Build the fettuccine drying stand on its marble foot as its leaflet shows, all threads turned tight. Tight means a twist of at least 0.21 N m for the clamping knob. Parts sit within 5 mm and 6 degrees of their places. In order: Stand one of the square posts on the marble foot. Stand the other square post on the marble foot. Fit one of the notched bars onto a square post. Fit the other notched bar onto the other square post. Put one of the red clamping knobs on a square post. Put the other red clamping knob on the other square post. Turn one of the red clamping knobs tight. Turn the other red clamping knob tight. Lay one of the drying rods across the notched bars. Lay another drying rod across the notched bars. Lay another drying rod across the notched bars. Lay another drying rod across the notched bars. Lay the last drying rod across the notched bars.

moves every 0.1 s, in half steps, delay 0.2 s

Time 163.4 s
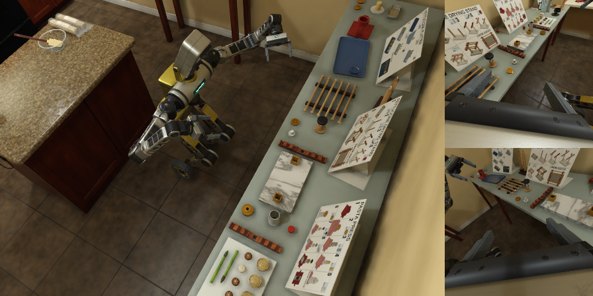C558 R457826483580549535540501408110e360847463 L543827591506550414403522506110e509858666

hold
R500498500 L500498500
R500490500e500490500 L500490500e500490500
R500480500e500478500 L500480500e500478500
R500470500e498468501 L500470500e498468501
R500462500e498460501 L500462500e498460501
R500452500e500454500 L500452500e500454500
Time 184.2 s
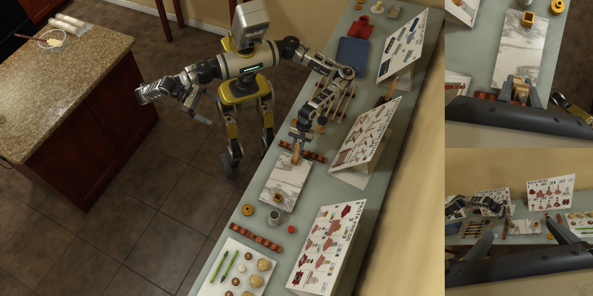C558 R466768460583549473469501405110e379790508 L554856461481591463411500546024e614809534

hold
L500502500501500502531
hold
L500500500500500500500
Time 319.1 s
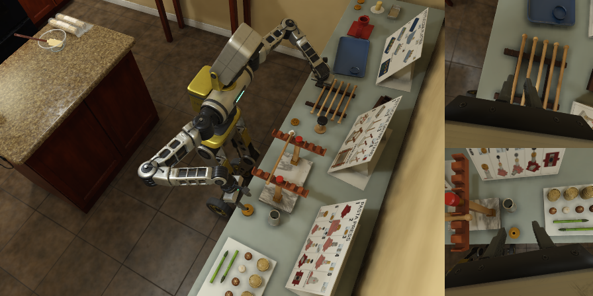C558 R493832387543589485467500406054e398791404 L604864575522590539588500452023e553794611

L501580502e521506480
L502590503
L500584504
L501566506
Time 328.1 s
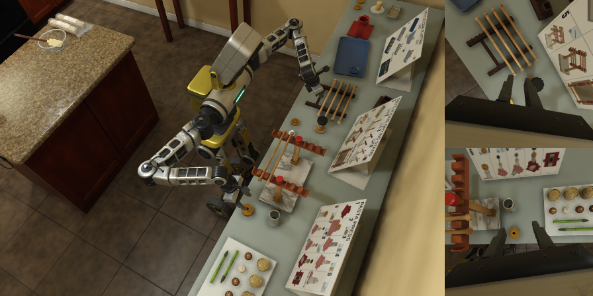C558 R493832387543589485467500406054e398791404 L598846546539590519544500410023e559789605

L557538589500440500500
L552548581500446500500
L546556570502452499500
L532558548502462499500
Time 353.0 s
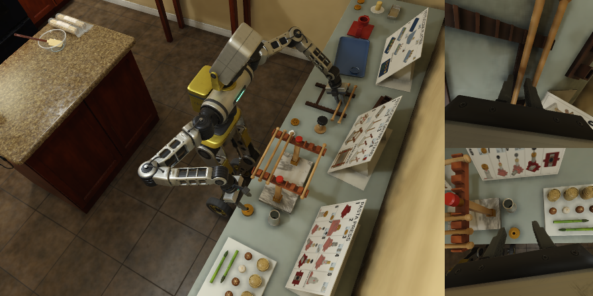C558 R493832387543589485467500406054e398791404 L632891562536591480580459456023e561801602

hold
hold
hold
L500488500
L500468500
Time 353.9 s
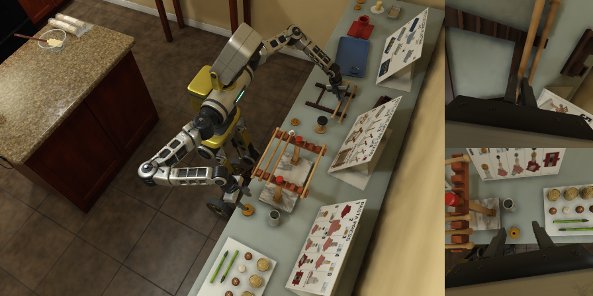C558 R493832387543589485467500406054e398791404 L632879562536591480580459456010e557797606

L485396472
L477402458
L470414443
L464424430
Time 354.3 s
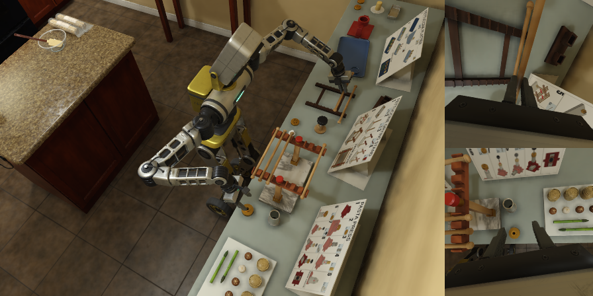C558 R493832387543589485467500406054e398791404 L630860557536591480580459456010e554793610

Re500502500 L458438420e517482482
L454450413501498502500
L451460408
L449468407
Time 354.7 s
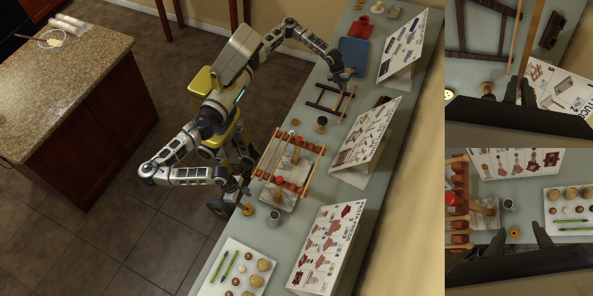C558 R493831387543589485467500406054e398791404 L622845542536591480580459456010e557789607

L449470407e536482452
Re498498501 L447472406e537480446
L447472406e538478439
L448474405e538478432
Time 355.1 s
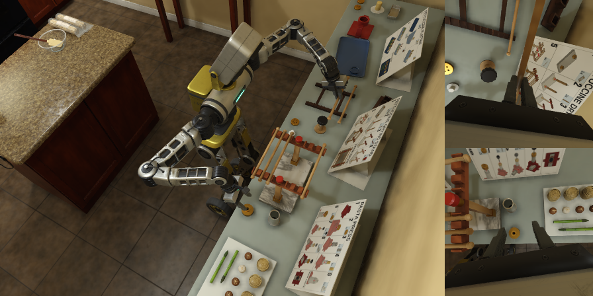C558 R493832387543589485467500406054e398792404 L609837520536591481580460457010e564786597

L448476405e535478424
L448474405e532478419
L448472405e526472413
L448474405
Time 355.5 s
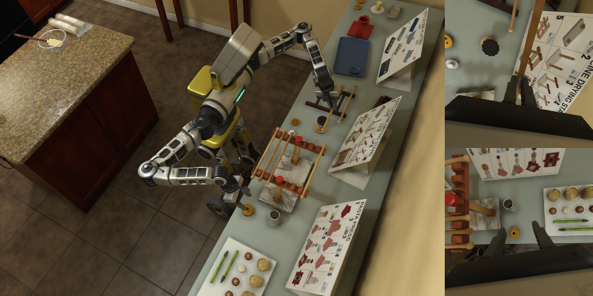C558 R493832387543589485467500406054e398791404 L598831499536592481580460456010e572781581

L448474408
L448472405
L448472405497500499500
L447474406
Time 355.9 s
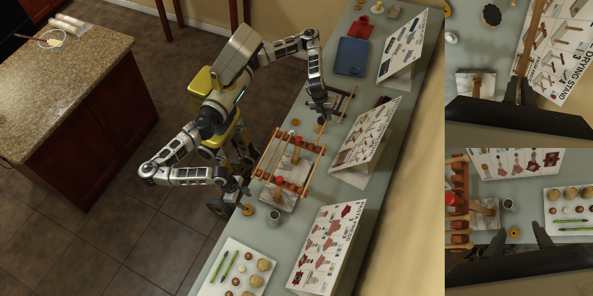C558 R493832387543589485467500406054e398791404 L588826482536592481581460456010e576776561

L447474406
L448476405500498500500e476476397
L448480405
L448486405
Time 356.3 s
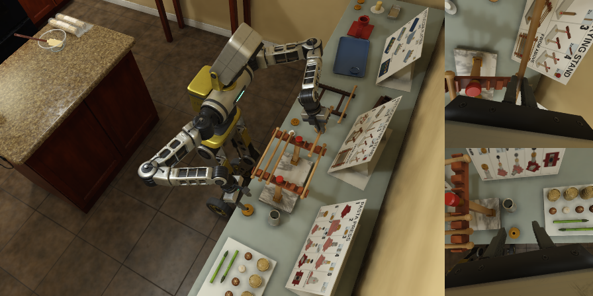C558 R493832387543589485467500406054e398791404 L577821461536591481581460457010e573772539

L447500406
L448518408
L456542421e463540422
L470562443e479572443
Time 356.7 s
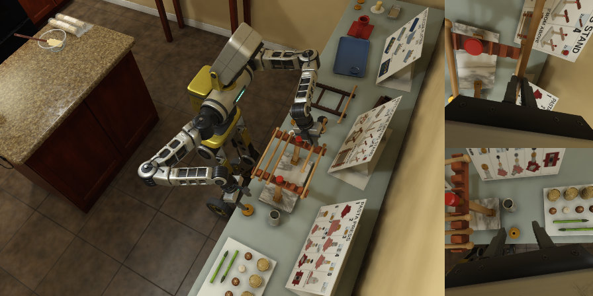C558 R493832387543589485467500406054e398791404 L566819441536592482581460458010e564771518

L485564467e492578468
L494554487e499562487
Re498498501 L498534497e501542494
L499516498
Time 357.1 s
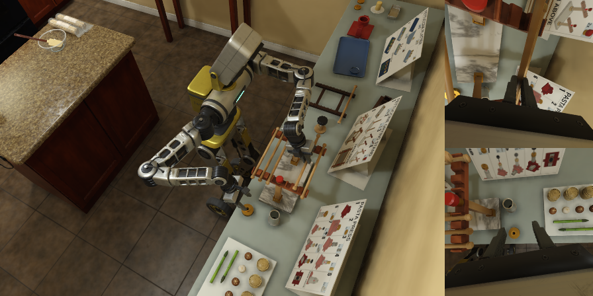C558 R493832387543589485467500406054e398792404 L560831430536592481581460458010e561785509

hold
hold
hold
L504512502
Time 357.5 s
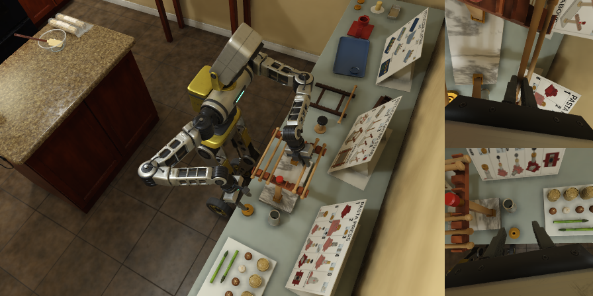C558 R493832387543589485467500406054e398791404 L560834430536591481581459458010e561788509

L505526504500498500500e503524501
L504530502e502532499
L500524500e499524498
L500512500e499514498
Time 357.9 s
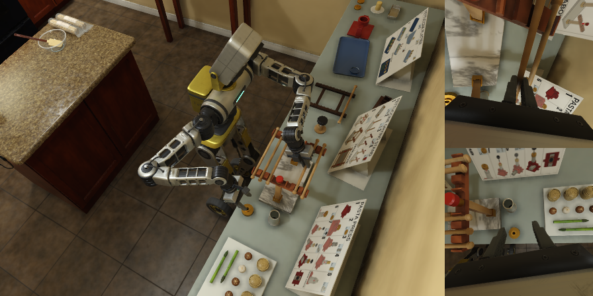C558 R493832387543589485467500406054e398791404 L561839430536591481581460458010e561792509

hold
hold
hold
L500502500500500500513
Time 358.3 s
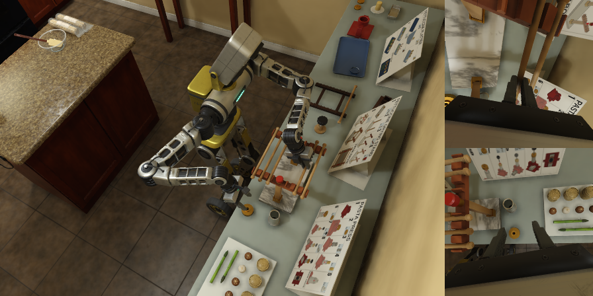C558 R493832387543589485467500406054e398791404 L561840430536591481581459458010e561794509

hold
L500500500
hold
L498494501
L494476501
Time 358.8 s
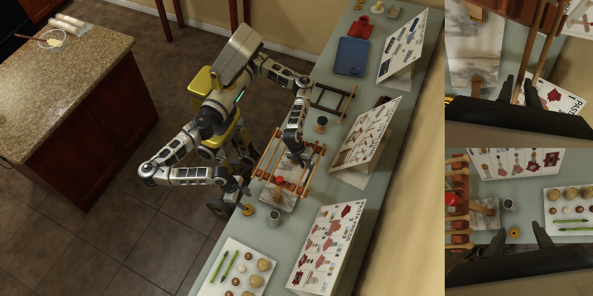C558 R493832387543589485467500406054e398791404 L561840430536591481581459458023e561794509

L491452505500502500500
L498428515502514503500
L512418528506528506500
L530438552508540509500
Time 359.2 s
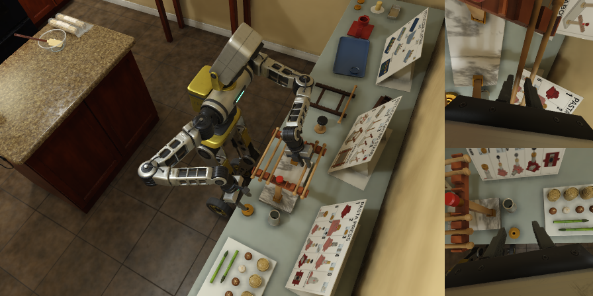C558 R493832386543589485467500406054e398791404 L560831432535592480580460455023e562789511

L543468574509548511500
L552496588509554511500
L552514592511556510500
L551528593515560509500
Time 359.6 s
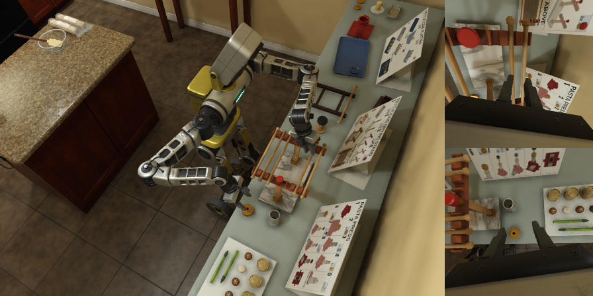C558 R493832387543589485467500406054e398791404 L567822443523595477565467432023e572787527

L549532592517562508500
L550534589518564506500
L550534589517566504500
L550534589518566503500
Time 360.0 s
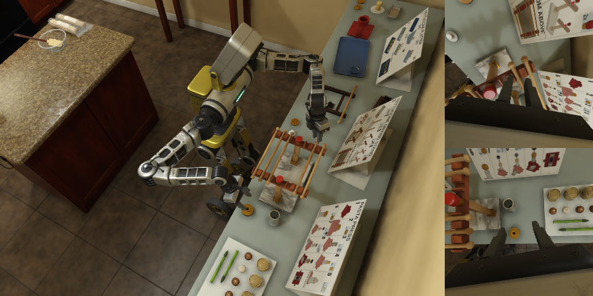C558 R493832387543589485467500406054e398791404 L577827463507598480531479407023e577792546

L550534589519566500500
L551534586518566496500
L550532584518564496500
L553530585517564494500
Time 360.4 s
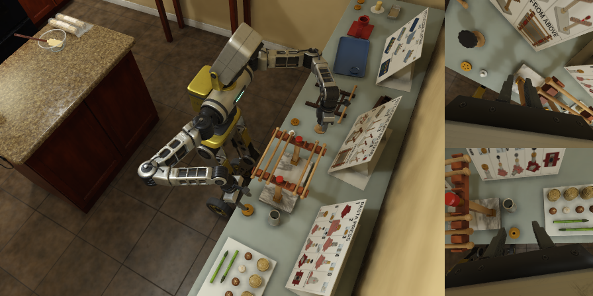C558 R493832387543589485467500406054e398791404 L588835482499600492483492402023e577794558

L554530584516566492500
L554532584514566489500
L553532582513566487500
L554530584510566486500
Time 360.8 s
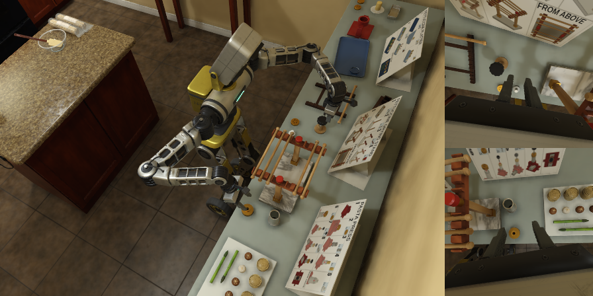C558 R493832387543589485467500406054e398791404 L601842503504600505435506424023e576795568

L556530583510566486500
L559532584509566485500
L559534584507566484500
L560534585504564483500
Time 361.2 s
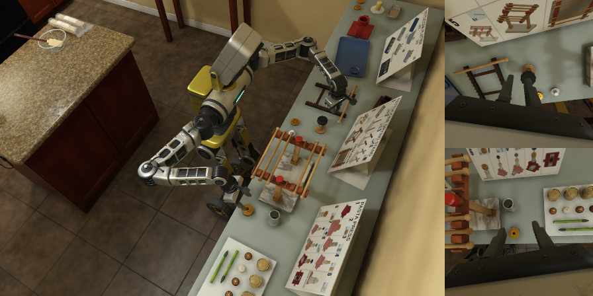C558 R493832387543589485467500406054e398791404 L613849521518598507408519465023e572797582

L560532585501562483500
L559532584499560484500
L559532584498558485500
L557532580497552488500
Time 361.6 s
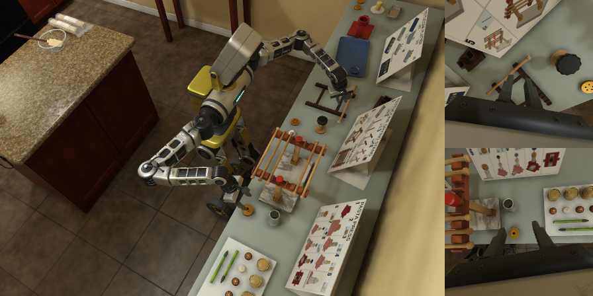C558 R493832387543589485467500406054e398791404 L624855537529596499405530503023e565798597

L553530578497546488500
L544526564496538490500
L533520550498528492500
L520510528500516496500
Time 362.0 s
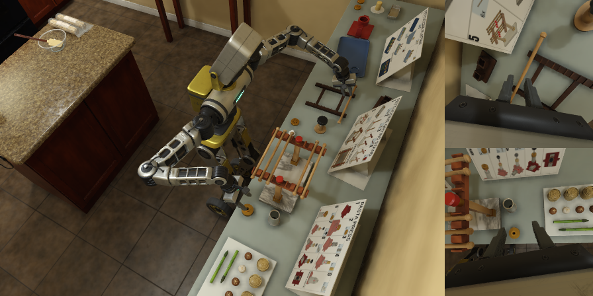C558 R493832387543589485467500406054e398791404 L635862554535592485415538536023e559799604

hold
hold
hold
L501528497
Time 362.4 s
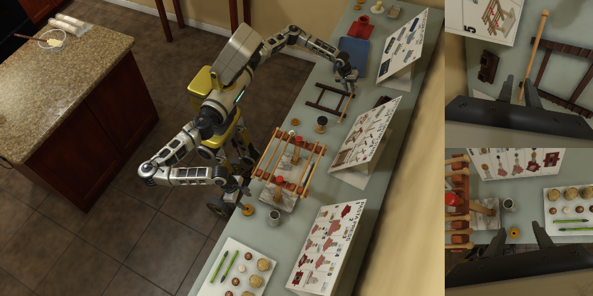C558 R493832387543589485467500406054e398791404 L639864559536591481420541544023e558799605

L501558497
L501582497
L502590496e516524476
L504582495
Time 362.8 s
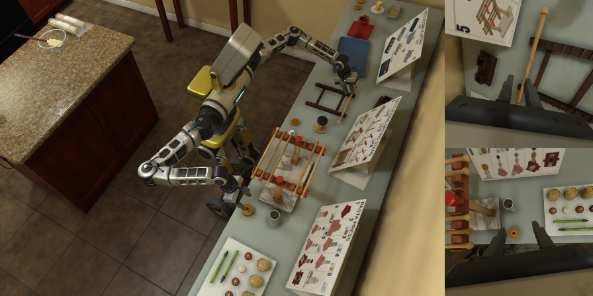C558 R493832387543589485467500406054e398791404 L639872559536591481420541544023e560802603

L507564496
L507548496
L507534496
L505516497
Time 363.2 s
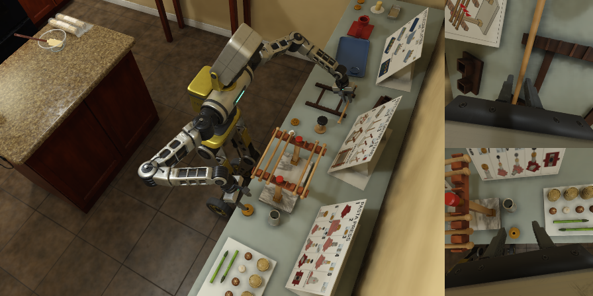C558 R493832387543589485467500406054e398791404 L640888558536591481420540544023e563808597

hold
hold
L500500500
hold
L500500500498500501477
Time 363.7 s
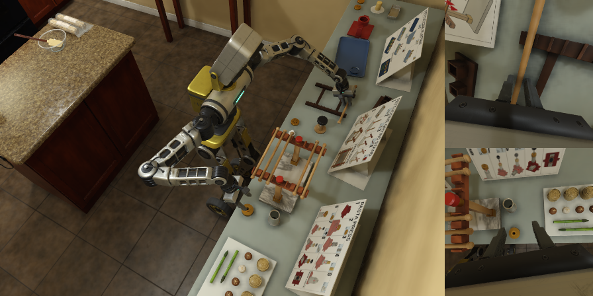C558 R493832387543589485467500406054e398791404 L641891557536591481420541544023e564809596

hold
hold
hold
L500488500
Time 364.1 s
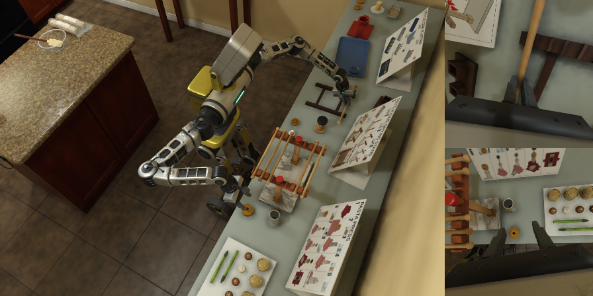C558 R493832387543589485467500406054e398791404 L641891557535591480420541544010e563809596

L500468500
L500440500
L500416500
L500402500
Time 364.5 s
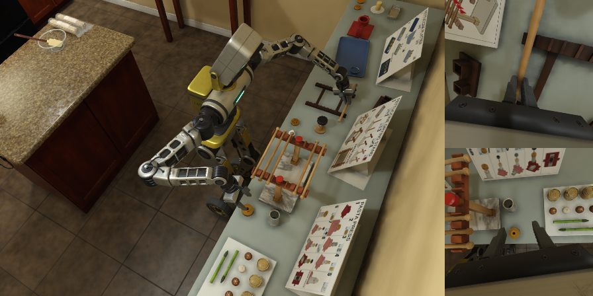C558 R493832387543589485467500406054e398791404 L641885557535591480420541544010e563806598

L499394498
L497392495
L492392486
L485396476500498500500
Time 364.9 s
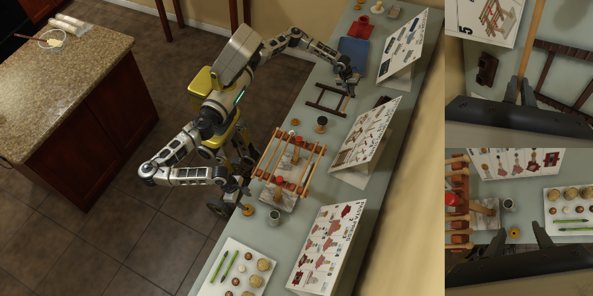C558 R493832387543589485467500406054e398791404 L640863557536591480420541544010e560799603

L476402465
L466412453
L457424437
L450440427e513480490
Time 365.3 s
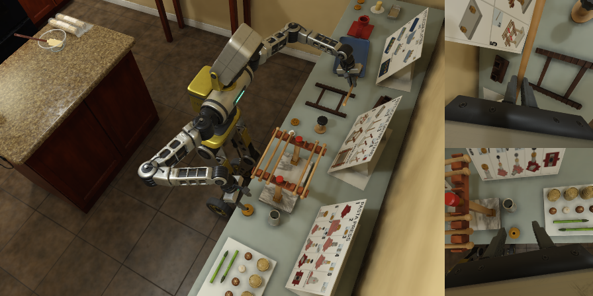C558 R493832387543589485467500406054e398791404 L635841550536591481420541543010e559794605

L443454420
L440466417
L438478414
L438484411
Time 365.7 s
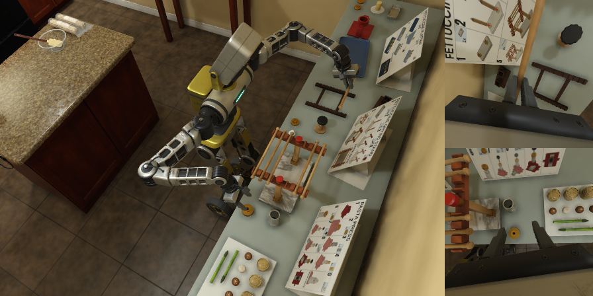C558 R493832387543589485467500406054e398791404 L622830531536591481420541543010e562791601

L437488410
L435488411
L436488412500498500500
L436488412e530484434
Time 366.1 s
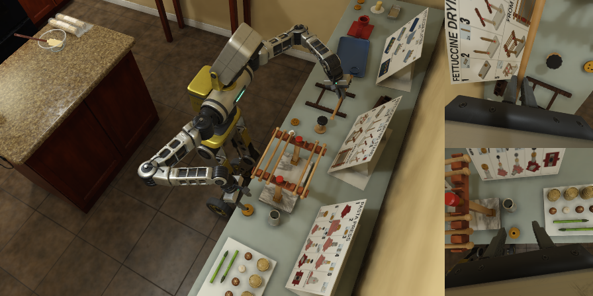C558 R493832387543589485467500406054e398791404 L608827512536591481419541543010e568791592

L438488411
L436486412
L435486411
L435488411
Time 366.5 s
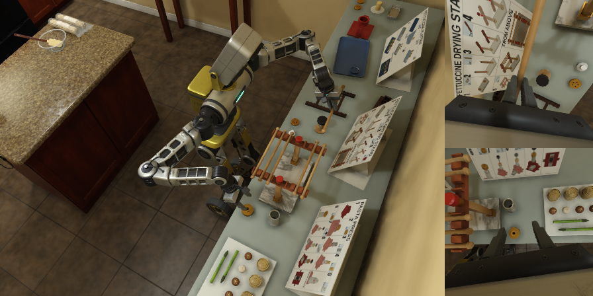C558 R493832387543589485467500406054e398791404 L597825495536591481419541542010e575788576

L438488411
L436488412
L436488412
L436488412
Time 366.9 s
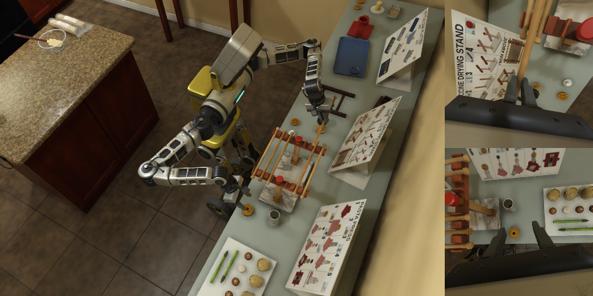C558 R493832387543589485467500406054e398791404 L583822476536591481419540542010e577785555

L436488412
L436490412
L435496411
L436506412
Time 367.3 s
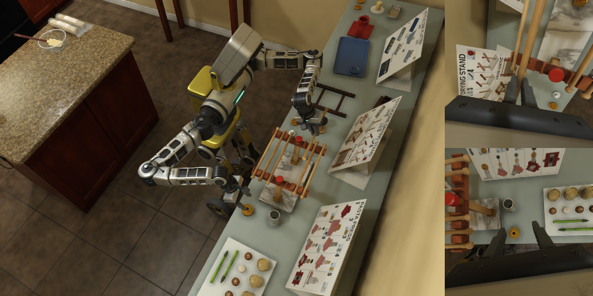C558 R493832387543589485467500406054e398791404 L569820457536592482419540542010e573782534

L438518414
L447532425
L457550442
L474554462497500499500
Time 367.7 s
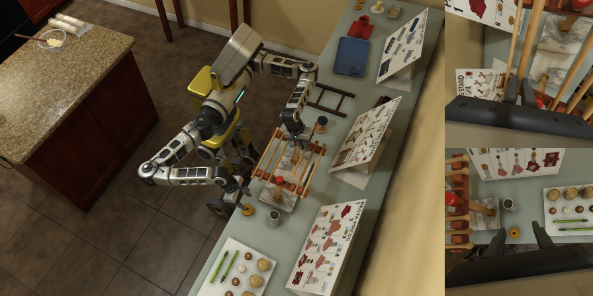C558 R493832387543589485467500406054e398791404 L557824439536592482419540543010e564782515

L488548481
L496532493
L497514499500500500500
hold
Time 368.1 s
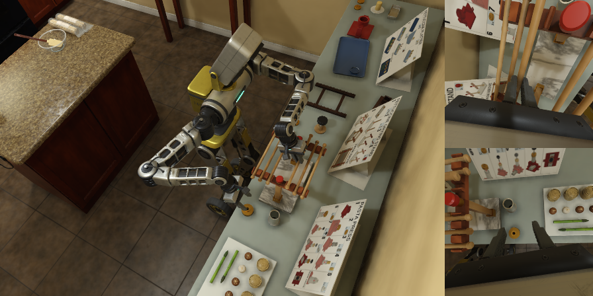C558 R493832387543589485467500406054e398791404 L553833433536591481419541542010e561787510

L500500500
hold
L500508500
L499522498
L499530498
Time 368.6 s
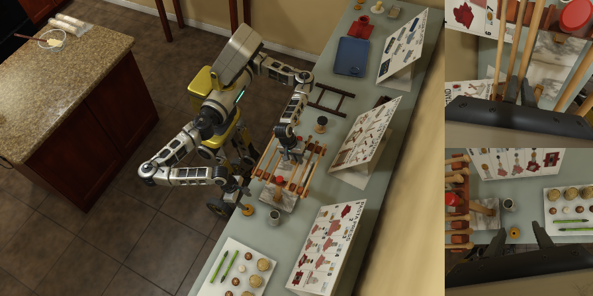C558 R493832387543589485467500406054e398791404 L553834433536591481419541542010e561787510

L500526500
L498518501
hold
hold
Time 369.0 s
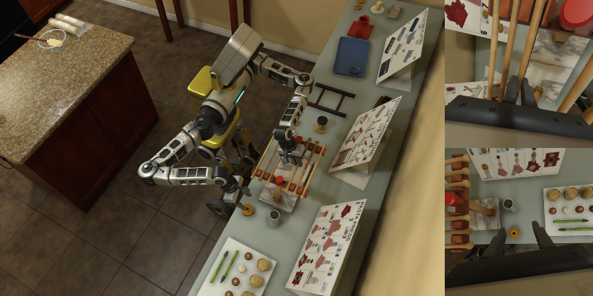C558 R493832387543589485467500406054e398791404 L552840433536591481419541542010e561790509

hold
L500500500501500502515
hold
L500500500500500500500
hold
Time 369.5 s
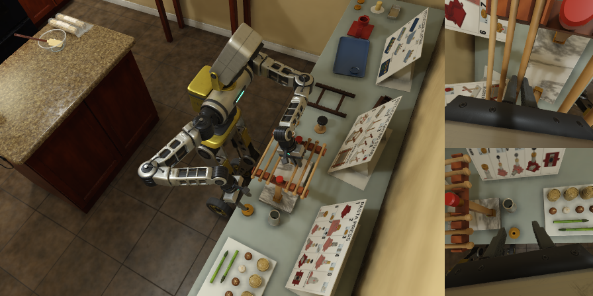C558 R493832387543589485467500406054e398791404 L552840433536592481419540542025e561790509

L498488501
L493466504
L491442515
L492426533
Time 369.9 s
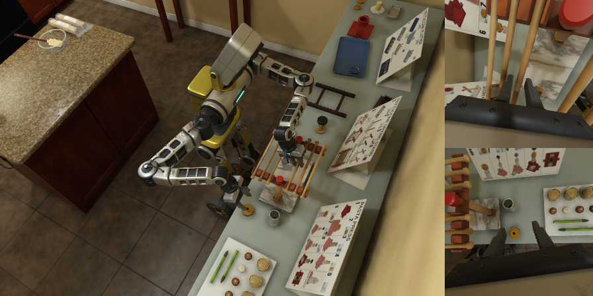C558 R493832387543589485467500406054e398791404 L552837433536591481419541542025e561788509

L498424553
L500430573
L499438585e527446563
L497442591e522428573
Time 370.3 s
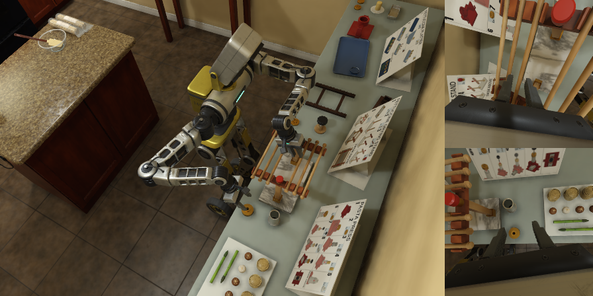C558 R493832387543589485467500406054e398791404 L551821444536591481419541542025e566780517

L496446592e517434577
L496452589e514452576
L498458581e506454571
L499464567e501460563
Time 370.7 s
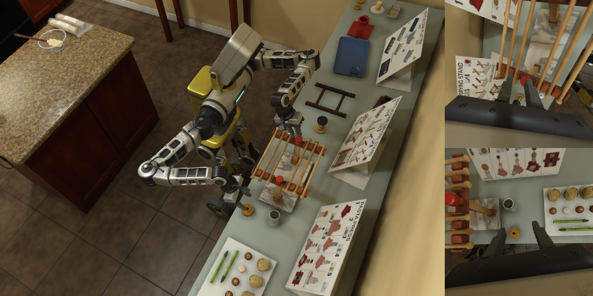C558 R493832387543589485467500406054e398791404 L550810463536591481419541542025e570768533

L498476546
L498490520
hold
hold
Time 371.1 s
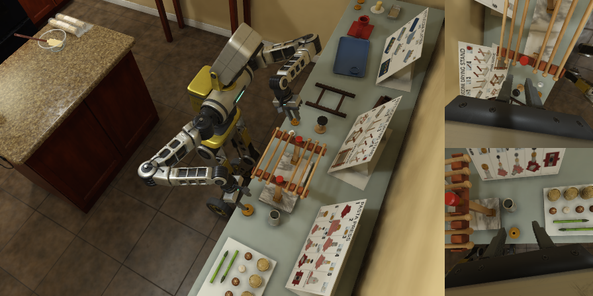C558 R493832387543589485467500406054e398791404 L549804473536591481419541542025e570762543

hold
hold
hold
hold
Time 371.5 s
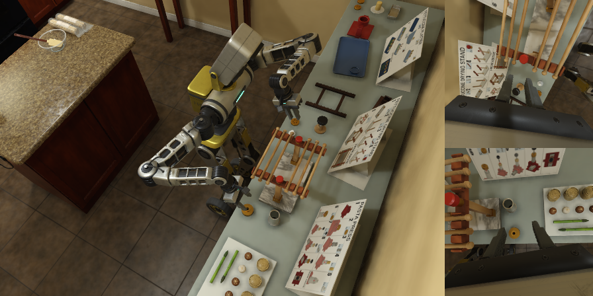C558 R493832387543589485467500406054e398791404 L549804473536591481419541542025e570762543

hold
hold
hold
hold
